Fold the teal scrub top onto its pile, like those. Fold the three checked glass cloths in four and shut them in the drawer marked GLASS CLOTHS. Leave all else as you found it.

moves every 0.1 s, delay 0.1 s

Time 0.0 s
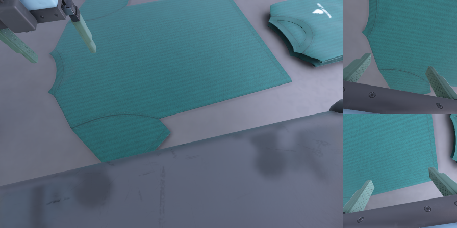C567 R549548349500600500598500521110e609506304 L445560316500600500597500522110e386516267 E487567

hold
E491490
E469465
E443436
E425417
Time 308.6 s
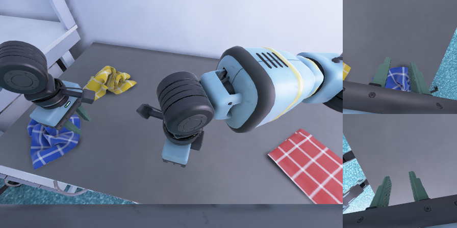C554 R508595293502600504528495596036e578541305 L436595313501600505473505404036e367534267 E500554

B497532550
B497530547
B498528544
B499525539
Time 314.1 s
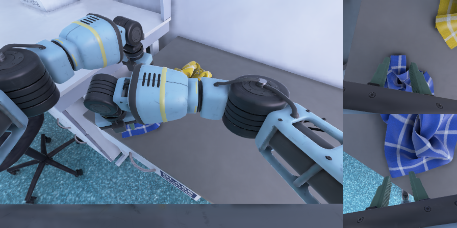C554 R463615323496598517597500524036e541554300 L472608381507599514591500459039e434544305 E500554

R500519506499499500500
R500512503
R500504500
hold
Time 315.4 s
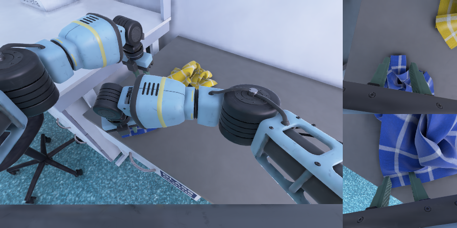C554 R463624325496599516597500525036e539559298 L472608381507599514591500459039e434544305 E500554

hold
R500503500500500500495
hold
hold
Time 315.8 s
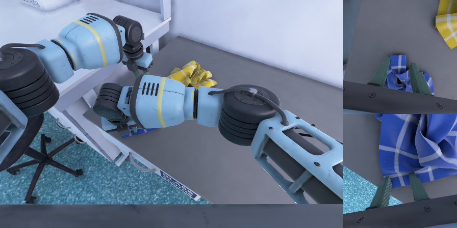C554 R463624325496599516597500525032e539559298 L472608381507599514591500459039e434544305 E500554

hold
R500503500499500500495
hold
R500503500500500500496
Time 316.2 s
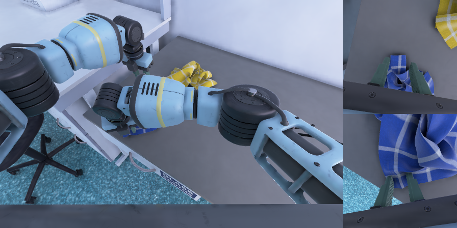C554 R463624325496599515597500525026e539559298 L472608381507599514591500459039e434544305 E500554

hold
R501503500500500500495
hold
R500503501500500500495
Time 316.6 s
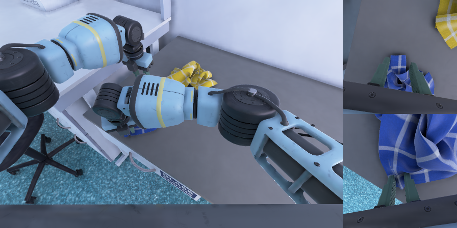C554 R463624325496599515597500525018e539559298 L472608381507599514591500459039e434544305 E500554

hold
R501503500500500500497
hold
R500503501500500500497
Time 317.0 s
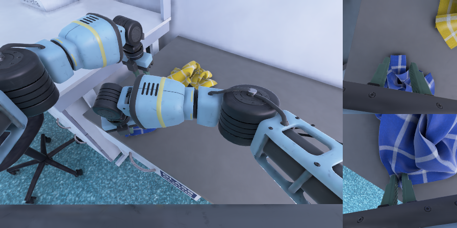C554 R463624325496599516597500525010e539559298 L472608381507599514591500459039e434544305 E500554

hold
R501503500500500500505
hold
hold
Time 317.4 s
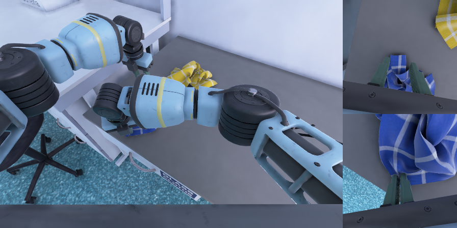C554 R463624325496599516597500526009e539559298 L472608381507599514591500459039e434544305 E500554

hold
R500503501500501500497
hold
hold
R501504500500500500504
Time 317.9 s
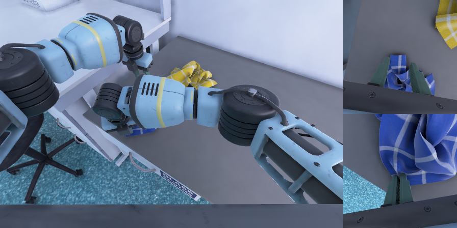C554 R463624325496599516597500525003e539559298 L472608381507599514591500459039e434544305 E500554

R501503500500500500495
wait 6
R501504501
hold
hold
R504497498500496500500 L502499498500506500500
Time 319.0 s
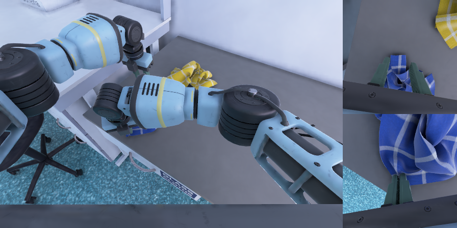C554 R463624325496599516597500525002e539559298 L472608381507599514591500459039e434544305 E500554

R507490496499492500500 L504496495500512501500
R508488495499491500500 L505496493500515501500
R508492494499491499500 L506498492499515501500
R508496494499490499500 L507500491498514501500
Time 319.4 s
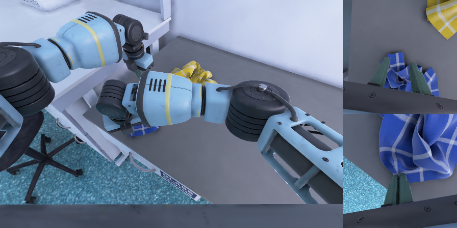C554 R466620323494599514593500536002e543558300 L473606378508599513582501443039e432543305 E500554

R507497494499490500500 L509500489498514501497
R507498494499490500500 L509501488498515502497e500496500
R507498494499491499500 L509501488498515502500
R507499494499491499500 L511501488499514502500
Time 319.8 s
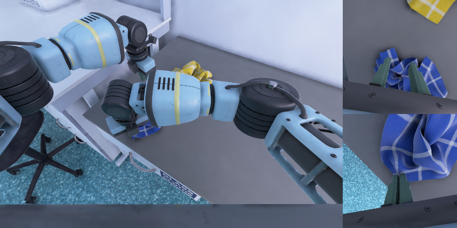C554 R469619320493599512586500550002e548557301 L478607373508599508565501424036e432543305 E500554

R508500494499490500500 L512502486499514502500
R508499494499490500500 L513503485498515502500
R507499494499491499500 L514503484498515502500
R507500494500491499500e507496502 L516504484498514502500
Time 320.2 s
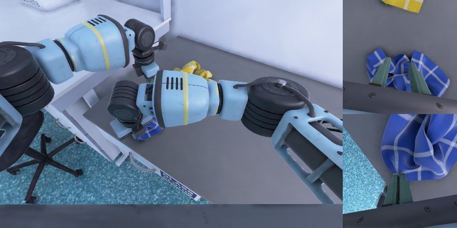C554 R472618318492599510579500561002e552557302 L482608367506600504549501413036e432543305 E500554

R507500495500491499500 L515504484498513502500
R504500497499494500500 L510503490499508501500
L503502497500503500500
hold
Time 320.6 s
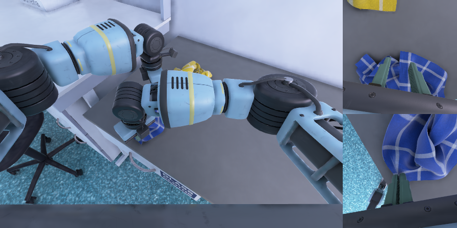C554 R474618316492599508572500569002e555556302 L488609362505600502535500406036e433544305 E500554

R500500500 L499500500
L500500499
L503505494
L506510489499501501500
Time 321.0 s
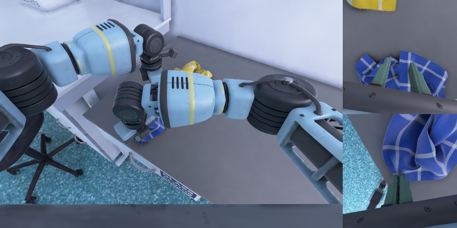C554 R475618316492599508572500569002e555556302 L488610361505600502535500406036e433544305 E500554

L507513487499502501500
L506513490499502501500
L502514494
L501515496500501501500
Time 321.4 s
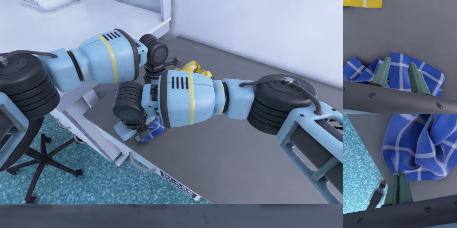C554 R475618316492599508572500569002e555556302 L490615357503600501533499406036e433546305 E500554

L500517498e502505499
L500516499
L499510500
hold
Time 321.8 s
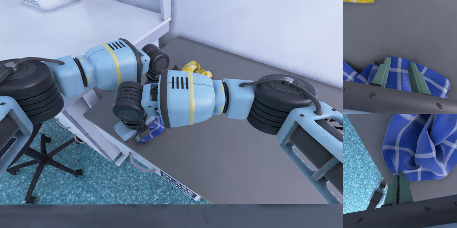C554 R475618316492599508572500569002e555556302 L490622356502600501532500405036e434549304 E500554

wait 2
L500501500
L500502500
L501503500
L501503500
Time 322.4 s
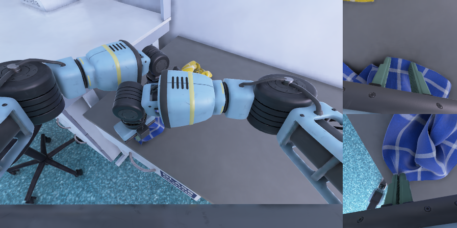C554 R475618316492599508572500569002e555556302 L490623356502600501532500405036e435550304 E500554

L500504500
L500504500
hold
L500504500
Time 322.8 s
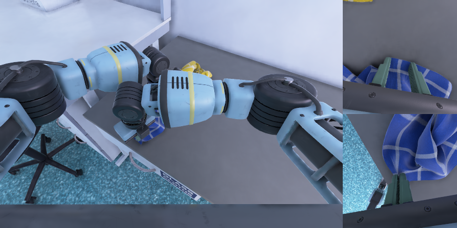C554 R475618316492599508572500569002e555556303 L490623356502600501532500405036e435550304 E500554

hold
hold
L500504500500500500495
L500503500
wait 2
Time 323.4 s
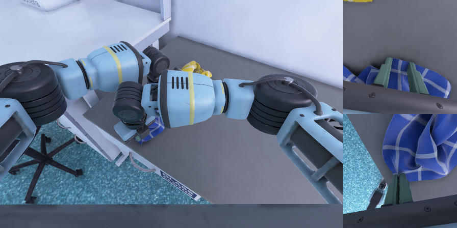C554 R475618316492599508572500569002e555556303 L490623356502600500532500405031e435550304 E500554

L499503500500500500495
hold
hold
L500504500
L500504500500500500496
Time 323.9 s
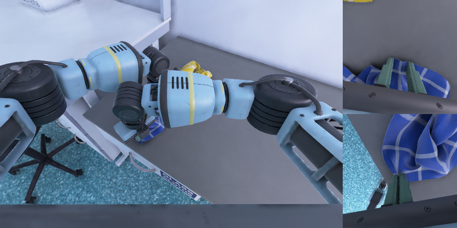C554 R475618316492599508572500569002e555556303 L490623356503600501532500405026e435550304 E500554

hold
L499503500
hold
L499503500500500500495
hold
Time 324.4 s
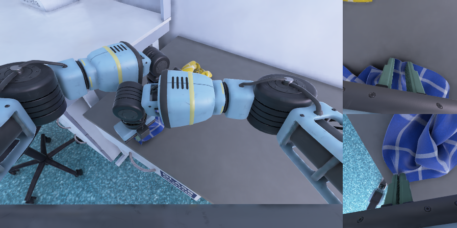C554 R475618316492599508572500569002e555556303 L490623356503600501532500405018e435550304 E500554

L500504500
hold
L499503500500500500495
hold
hold
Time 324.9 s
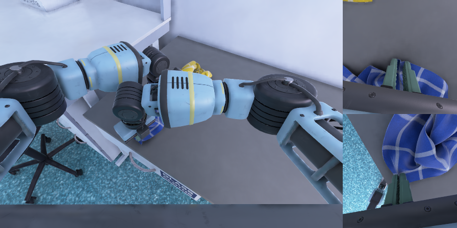C554 R475618316492599508572500569002e555556303 L490623356503600501532500405013e435550304 E500554

hold
L500504500500500500497
L500504500500500500505
L499503500500500500509
hold
